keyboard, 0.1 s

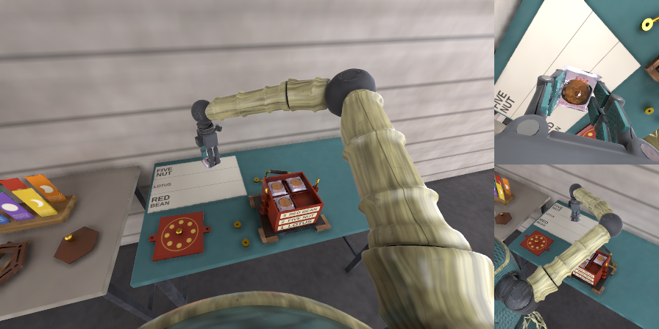R -165 547 663, 0 100 1, 61 1 -79, 51. Base. Head -10 41. Camera 694, 0 66 75, 100 0 0

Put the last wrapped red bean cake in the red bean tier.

> d22 r5 s8 q4 x1
